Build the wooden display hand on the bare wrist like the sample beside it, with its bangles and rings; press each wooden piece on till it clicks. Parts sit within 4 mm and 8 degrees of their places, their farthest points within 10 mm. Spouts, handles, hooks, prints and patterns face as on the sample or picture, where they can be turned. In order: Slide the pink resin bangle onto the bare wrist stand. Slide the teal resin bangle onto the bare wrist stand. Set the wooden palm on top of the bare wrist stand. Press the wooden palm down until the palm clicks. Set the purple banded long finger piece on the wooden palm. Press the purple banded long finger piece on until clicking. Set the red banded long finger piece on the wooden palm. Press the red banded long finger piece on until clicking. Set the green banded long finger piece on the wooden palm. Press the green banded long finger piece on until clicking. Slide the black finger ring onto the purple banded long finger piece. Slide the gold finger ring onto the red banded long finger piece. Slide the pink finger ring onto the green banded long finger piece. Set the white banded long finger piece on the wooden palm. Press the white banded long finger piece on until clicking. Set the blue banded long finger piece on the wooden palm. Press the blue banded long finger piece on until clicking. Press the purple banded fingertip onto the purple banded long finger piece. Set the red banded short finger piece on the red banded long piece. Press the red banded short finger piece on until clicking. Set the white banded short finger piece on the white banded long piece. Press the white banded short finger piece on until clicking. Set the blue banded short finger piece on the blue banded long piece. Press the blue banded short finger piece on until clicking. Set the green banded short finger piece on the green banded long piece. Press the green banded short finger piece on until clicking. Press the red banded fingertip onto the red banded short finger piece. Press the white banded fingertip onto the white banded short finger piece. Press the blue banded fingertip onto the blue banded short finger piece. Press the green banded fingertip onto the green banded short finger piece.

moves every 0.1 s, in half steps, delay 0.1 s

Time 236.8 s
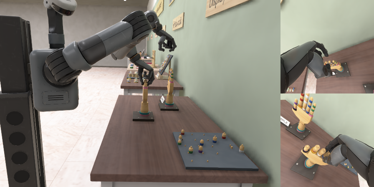C513 R508548535501600500600499502015t516531624i525563625m506562625r486543556e496481444 L541506570500600500406500467014t517475607i526432610m506456575r487460567e441492590

Rr500499502
R499490499t501497500i500503500m500504500r500499505
R499472499r500499505
R504458498r500499505
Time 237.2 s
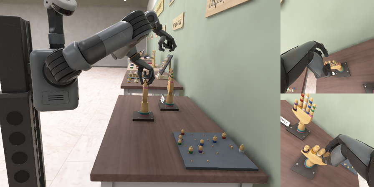C513 R508545535500600500600500503020t517528624i525565625m506565625r487542560e496480444 L541506571500600500406500467014t517475607i526432610m506456575r487460567e441492590

R513456498501500501500r500499505
R520468499r500499504e495488490
R528488499r500499503 L500500500
R525500499r500499502
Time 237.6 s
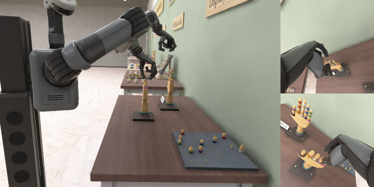C513 R512538534500600500600500503022t517528624i525566625m506566625r487541565e495478442 L541506570500600500406500467014t517475607i526432610m506456575r487460567e441492590

R510508498
R499512499
R496516499
R497518500
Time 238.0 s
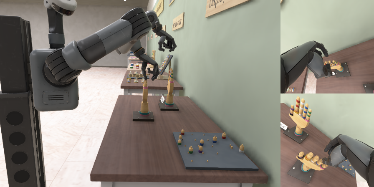C513 R513540534500600501600500502021t517528624i525566625m506566625r487540567e496479442 L541506571500600500406500467014t517475607i526432610m506456575r487460567e441492590

R497526500t500499500
R500530500
hold
Rt501497501
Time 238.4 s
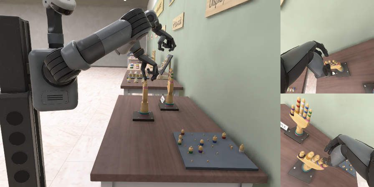C513 R513541534500600501600500503020t516529623i525566625m506566625r487540567e496479442 L540505570500600500406500467014t517475607i526432610m506456575r487460567e441492590

hold
hold
R501510499t502496502
R504494498t501497501i500499500m500498499
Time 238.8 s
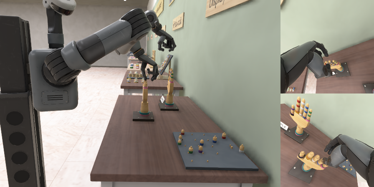C513 R513541534499600501600501502020t517529623i525566625m506566625r487540567e496479442 L541505570500600500406500467014t517475607i526432610m506456575r487460567e441492590

R511482494499498499500t501502500i500497499m500496499r500500499
R518476484499496499500t500501500i500499500m500499500r500501500
R535488462501490499500r500500501e504496452
R554508441501486499500m500501500r500500501e510506427
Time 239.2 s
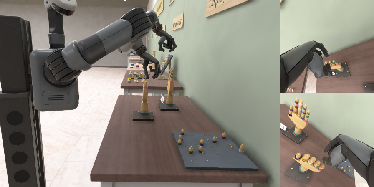C513 R518537530500600500600500507019t517529624i525565625m506564625r487541567e497478436 L541506571500600500406500467014t517475607i526432610m506456575r487460567e441492590

R566524425500484500500e512518413 L503500497
R567532418500480500500e507526406
R563534417500478500500e501530404
R559536415500476500500e495530408
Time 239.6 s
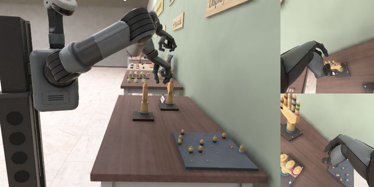C513 R532544513500600500598500521020t517528624i525565625m506565624r487540567e498484416 L541506570500600500406500467014t517475607i526432610m506456575r487460567e441492590

R556538415500476500500e488530410 L497498500
R551540414500476500500e481530414
R550540413500474500500e474528419
R547540410501474499500e468526425
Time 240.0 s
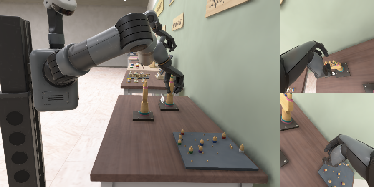C513 R544552494500600500592501540020t517528624i525565625m506565624r487540567e494490397 L541506570500600500406500467014t517475607i526432610m506456575r487460567e441492590

R544540407501474499500e466524431
R540540409500474500500e466522439
R537544406500476500500e465520446
R535544405500476500500e465516455
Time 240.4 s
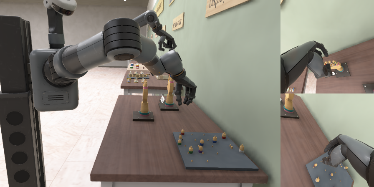C513 R553562474500600500582500557020t517528624i525565625m506565624r487540567e487495383 L541505570500600500406500467014t517475607i526432610m506456575r487460567e441492590

R533544405500476500500e469512463
R528544404501476499500e472510469
R523544404500476497500
R520548404499478499500
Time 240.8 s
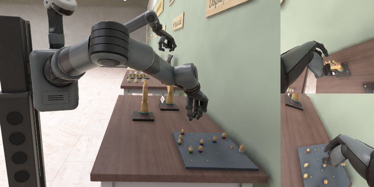C513 R560572453500600500570500571020t517528624i525565625m506565624r487540567e480498376 L541505570500600500406500467014t517475607i526432610m506456575r487460567e441492590

R517548410499480499500
R512548419499482499500
R507544439499486499500
R502536459499490501500 L499500501
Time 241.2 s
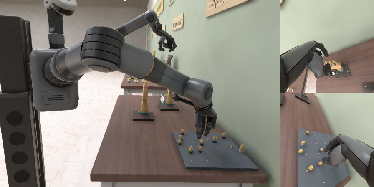C513 R563582436500600500560500580020t517528624i525565625m506565624r487540567e478501373 L541505570500600500406500467014t517475607i526432610m506456575r487460567e441492590

R501520482
hold
R499500501499500499500
hold
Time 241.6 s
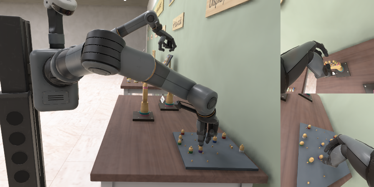C513 R563585433500600500558500581020t517528624i525565625m506565624r487540567e478502373 L541506571500600500406500467014t517475607i526432610m506456575r487460567e441492590

hold
R494508503
R489516503
R490520502
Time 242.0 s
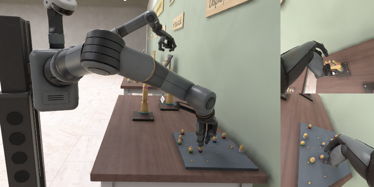C513 R562587434500600500559500581020t517528624i525565625m506565624r487540567e478502373 L541506571500600500406500467014t517475607i526432610m506456575r487460567e441492590

R494520500t500504500i500497500m500498500
R496522502t500506500i499494500m500495500
R499520501
R500514500t500505500i499494500m500495500
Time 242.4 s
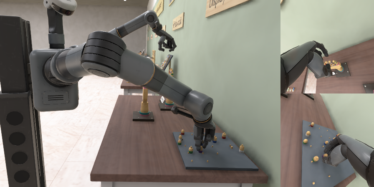C513 R561591434500600500559500581011t517533624i525560625m506561624r487540567e479503373 L541506571500600500406500467014t517475607i526432610m506456575r487460567e441492590

R500510500t500505500i499494500m500495500
Rt499500500i500496500m500498500
Rt500504498i500498498r500500499
Rt501509497i500497498m500498498r500500497
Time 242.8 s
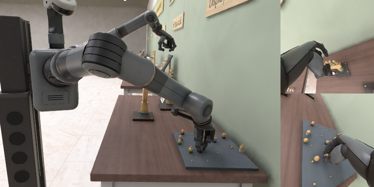C513 R561592434500600500559500581008t517534624i524557625m506558625r487540567e479504373 L541505571500600500406500467014t517475607i526432610m506456575r487460567e441492590

Rt501510497
Ri500496499m500497499r500500497
R500502500m500497499r500500497
R500498500r500500497
R499490501r500500497
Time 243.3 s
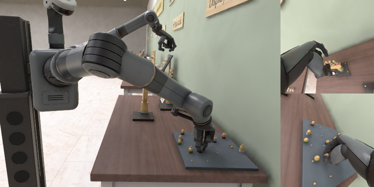C513 R561592434500600500559500581006t517535623i524558625m506558624r487540563e479504373 L541505571500600500406500467014t517475607i526432610m506456575r487460567e441492590

R499472510501502499500
R498456523r500500497e494482500
R494444546501504501500e497476506
R492438565
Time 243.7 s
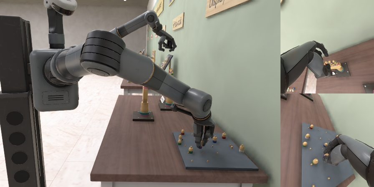C513 R561585437501600500560499580006t517535623i524558625m506559624r487540559e478500373 L541505570500600500406500467014t517475607i526432610m506456575r487460567e441492590

R489436577499504501500r500501498
R488436581500506500500
R484436583500508500500
R481438583500506500500r500501499
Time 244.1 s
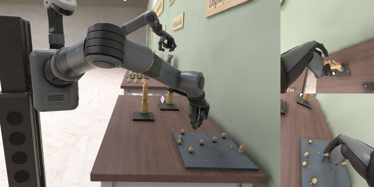C513 R558571454500600500563500578006t517535623i524558625m506559624r487541557e481497377 L541506571500600500406500467014t517475607i526432610m506456575r487460567e441492590

R480438584501506501500
R477440585501508501500
R474442585500508500500e523474534
R473442583500506500500e523472540
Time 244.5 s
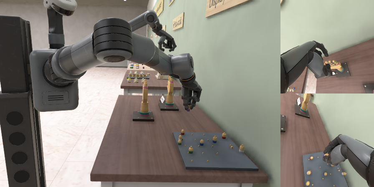C513 R553557473500600500568500574006t517535623i524558625m506559624r487542557e485493383 L541506571500600500406500467014t517475607i526432610m506456575r487460567e441492590

R470442583500506500500e523474543
R470444583500508500500e523476546
R468446582500508500500e522474550
R465446582500508500500e521472554
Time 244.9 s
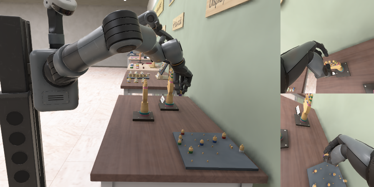C513 R546545491500600500572500570006t517535623i524558625m506559624r487542556e490487393 L541506571500600500406500467014t517475607i526432610m506456575r487460567e441492590

R464448584500508500500e518472557
R461450584501508501500e517472562
R458452584501508501500e511470565 L500500500
R456454584501508499500
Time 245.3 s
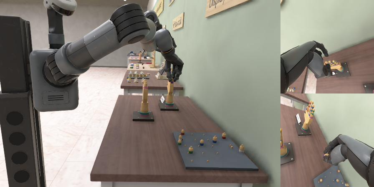C513 R538534509499600500576500565006t517535623i524558625m506559624r487542556e494480407 L541505571500600500406500467014t517475607i526432610m506456575r487460567e441492590

R453460584499506499500
R451464583500506500500
R447470584500508500500e496472578
R444476585500508500500e491472581
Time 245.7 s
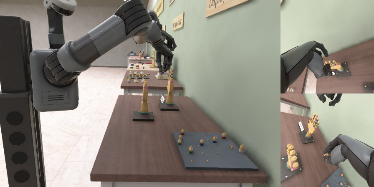C513 R527525528500600500580500561006t517535623i524558625m506559624r487542556e494474424 L541506571500600500406500467014t517475607i526432610m506456575r487460567e441492590

R441492582501506499500e489482580
R438512579501506499500e489492577
R444538568500506500500e492502571
R451560556500506500500e496510564
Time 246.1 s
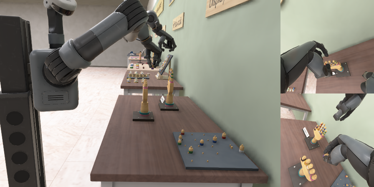C513 R514525546500600500583500556006t517535623i524558625m506559624r487542556e492472441 L541506571500600500406500467014t517475607i526432610m506456575r487460567e441492590

R466576537501506501500e502518548
R481580521501504501500e506520532
R492570506500504500500e508522521
R496554502e508518512
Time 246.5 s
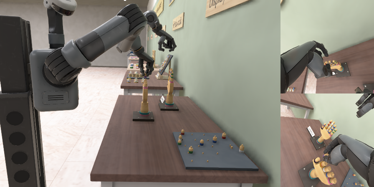C513 R507542553500600500585500553006t517535623i524558625m506559624r487542556e493476449 L541506571500600500406500467014t517475607i526432610m506456575r487460567e441492590

R499530499e506510505
hold
R500500500
Rt502508498r500501500
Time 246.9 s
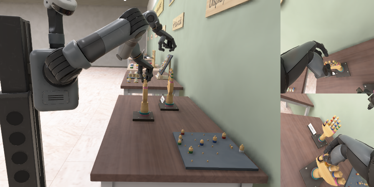C513 R507547553500600500585500552006t517535623i524558625m506559624r487542556e493478450 L541506571500600500406500467014t517475607i526432610m506456575r487460567e441492590

Rt502510497i500495498m500496498
R501502501t503513495i499493497m500494497
R503504503
R501506501t502513496i499492498
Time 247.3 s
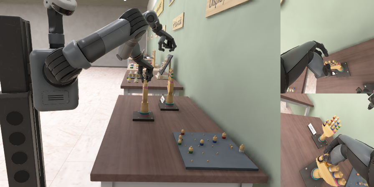C513 R508548553500600500585500552005t518536623i524558624m506558624r486543556e493478450 L541506571500600500406500467014t517475607i526432610m506456575r487460567e441492590

R500506500t501513496m500494498
R499506499
R499506499
hold
